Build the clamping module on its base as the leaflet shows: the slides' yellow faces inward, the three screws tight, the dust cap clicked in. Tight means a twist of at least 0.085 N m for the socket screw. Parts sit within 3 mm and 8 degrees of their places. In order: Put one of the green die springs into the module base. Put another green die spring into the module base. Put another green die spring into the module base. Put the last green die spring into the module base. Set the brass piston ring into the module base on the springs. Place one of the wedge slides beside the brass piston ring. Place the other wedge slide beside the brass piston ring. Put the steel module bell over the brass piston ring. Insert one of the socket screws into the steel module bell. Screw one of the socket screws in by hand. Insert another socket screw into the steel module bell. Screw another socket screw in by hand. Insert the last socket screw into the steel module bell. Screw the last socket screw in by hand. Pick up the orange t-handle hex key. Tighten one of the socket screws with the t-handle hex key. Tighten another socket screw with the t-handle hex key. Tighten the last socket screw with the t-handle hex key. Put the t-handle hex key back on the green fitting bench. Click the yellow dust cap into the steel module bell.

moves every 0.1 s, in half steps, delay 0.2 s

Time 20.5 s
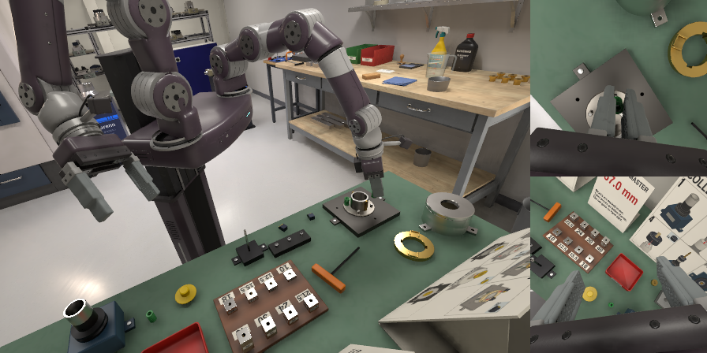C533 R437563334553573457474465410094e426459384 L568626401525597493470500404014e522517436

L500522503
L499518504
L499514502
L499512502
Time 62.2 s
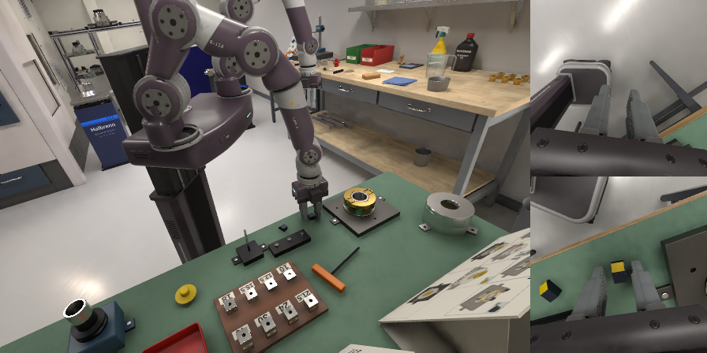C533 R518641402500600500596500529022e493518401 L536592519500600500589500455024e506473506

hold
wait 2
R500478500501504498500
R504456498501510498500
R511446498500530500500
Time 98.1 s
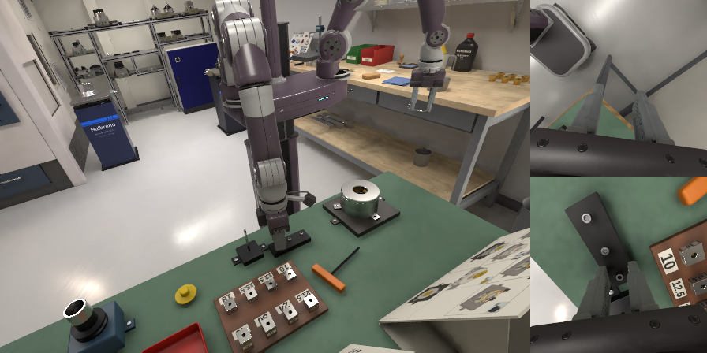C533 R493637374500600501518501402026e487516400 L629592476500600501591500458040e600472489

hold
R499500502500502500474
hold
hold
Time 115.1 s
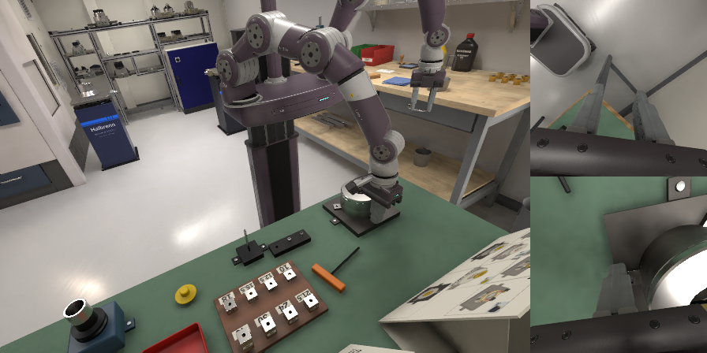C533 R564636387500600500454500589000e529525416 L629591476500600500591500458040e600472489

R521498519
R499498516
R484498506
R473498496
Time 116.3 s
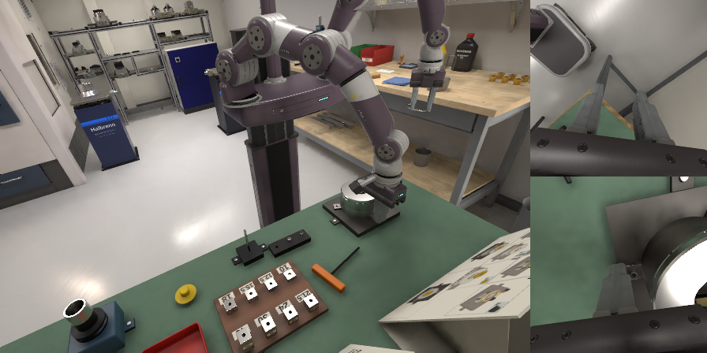C533 R568636389499600500454500589000e531526418 L629592476500600501591500458040e600472489

hold
hold
hold
R495498507
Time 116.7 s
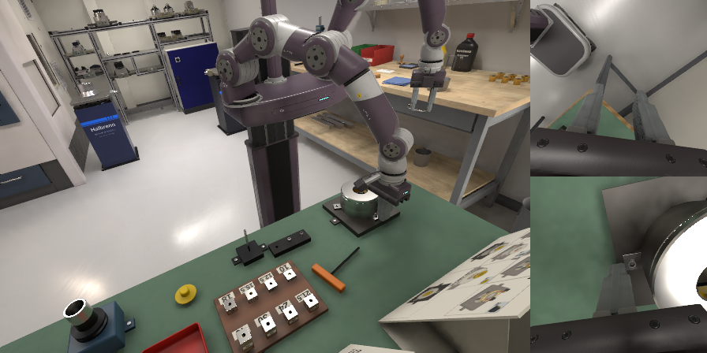C533 R569636389500600500454500589000e532526418 L629592476500600501591500458040e600472489

R491498513
R484498506
R475498497
R466498493
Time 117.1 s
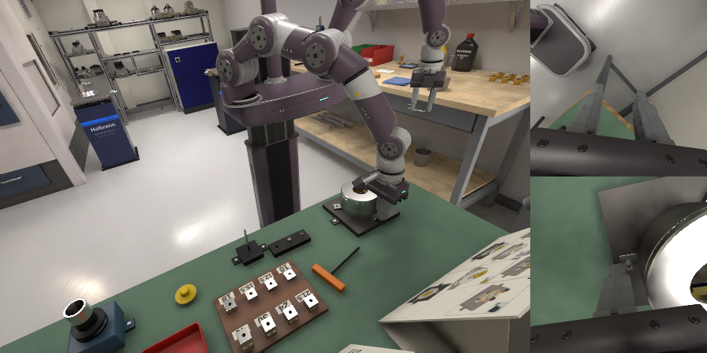C533 R568636390500600499454501589000e531525419 L629592476500600501591500459040e600472489

R467498491
R480498491
R494494491
R502474490
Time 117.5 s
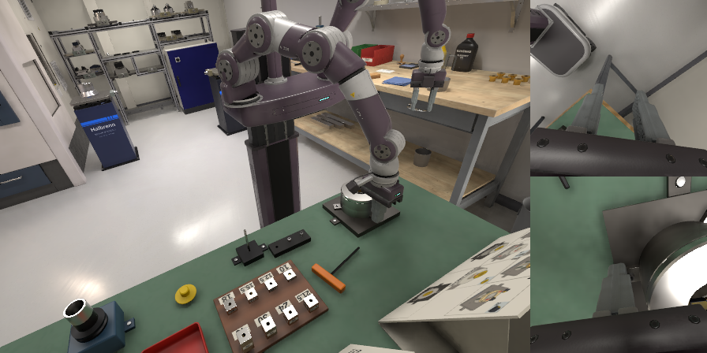C533 R563636388500600499454501589000e529524417 L629592476500600501591500458040e600472489

R503450492
R497424493
R489416492498502499500
R466444489492510490500
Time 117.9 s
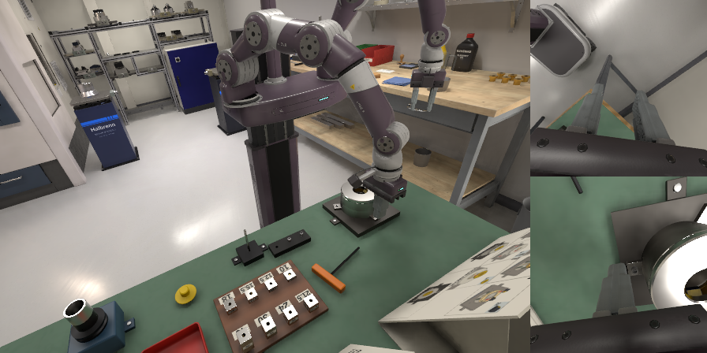C533 R564625386500600499454501589000e528517417 L629592476500600501591500458040e600472489

R443478487484518481526
R432498486479522478500e445466508 Le503500500
R426506487477522477500
R430506488477522477500
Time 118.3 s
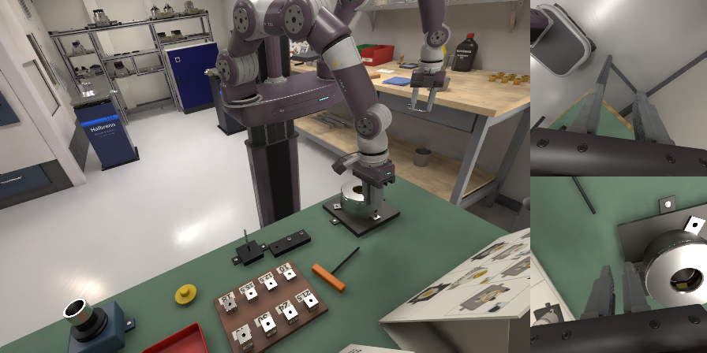C533 R552619382514598485468518593026e518505419 L629592476500600501591500458040e600472489

R433506487479522478500e462488495 Le500502500
R420508488486522488500e464494485
R406510488497522498500e461496480 Le500498500
R408510489505522503500
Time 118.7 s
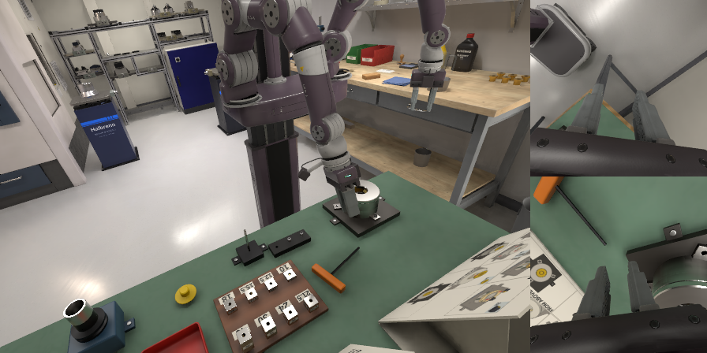C533 R535620380522593470487533594026e509502418 L629592476500600500591500458040e600472489

R414512494513522509500
R417512496521522512500
R417512496527522514500
R413510498531522515500e460510474 Le498500499
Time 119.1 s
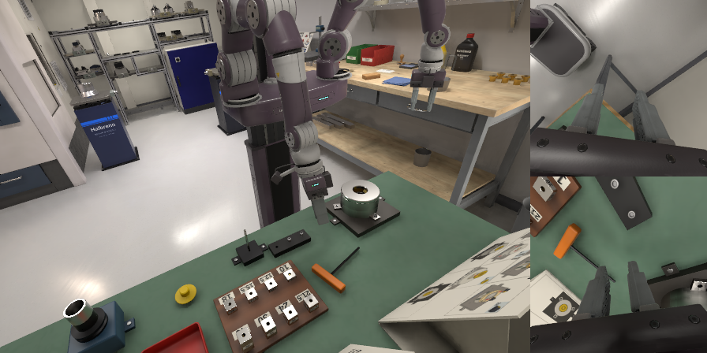C533 R517623379511597478502522598026e501502412 L629592476500600500591500458040e600472489

R415510496531522512500e455514473
R430508499525518510500e467512470
R451504500517512507500e479510478
R474502502509506504500e489508488
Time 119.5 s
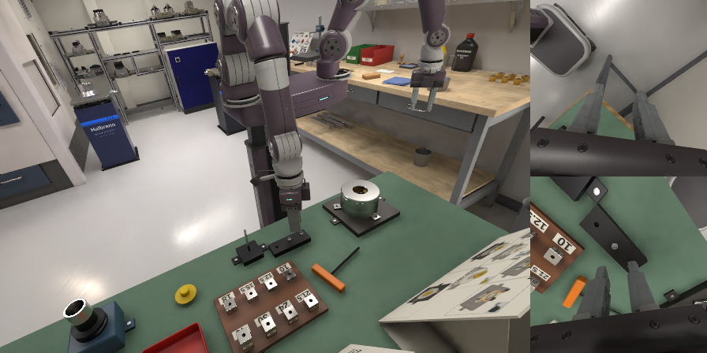C533 R501626378502600498515502599026e492504406 L629591476500600501591500458040e601472489

Re498504496
R499498502
hold
R499502502
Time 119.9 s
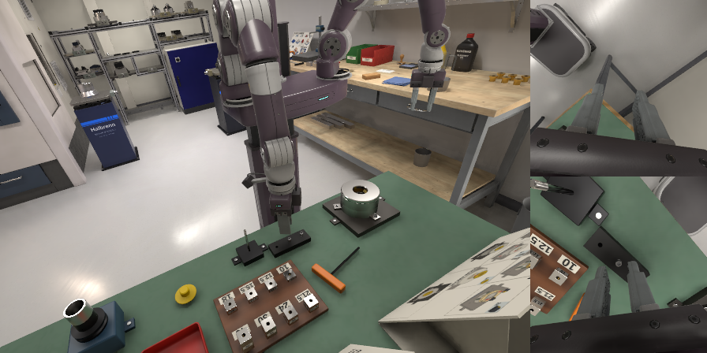C533 R499626378501600500517500599026e491504405 L629592476500600501591500458040e601472489

R497518500
R496536499500500503500
R498540499
R500538500
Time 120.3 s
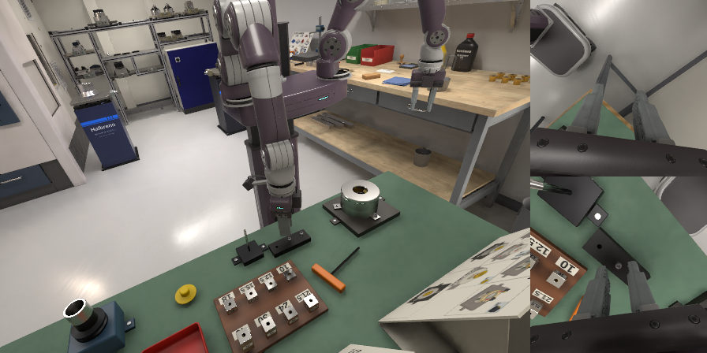C533 R499630378499600500517500599026e491508403 L629592476500600501591500458040e601472489

R499530502
R498518503
R498508503
hold
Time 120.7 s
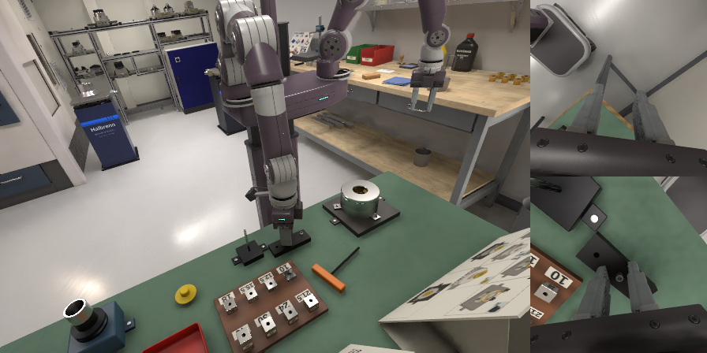C533 R499637378499600501517500599026e492514401 L629592476500600501591500458040e600472489

hold
R498498499498500499474
hold
R499498502500500500500
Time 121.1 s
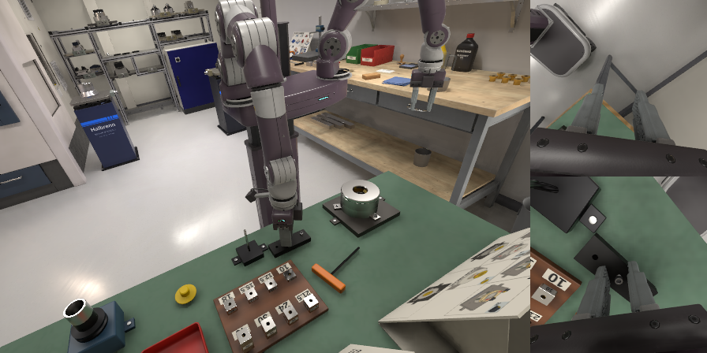C533 R499638378499600500517500599014e492515401 L629592476500600501591500458040e601472489

hold
hold
hold
R499484502
R499468502
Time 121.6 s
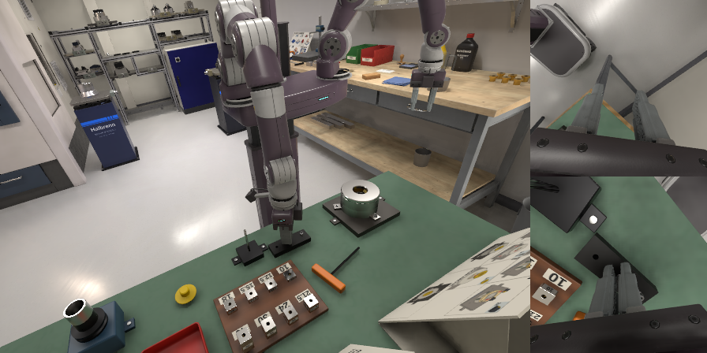C533 R499638378499600500517500599008e492515401 L629592476500600501591500458040e601472489

R502464504498504499500
R507466505495510497500
R519460508487522494500
R531450515481536489500
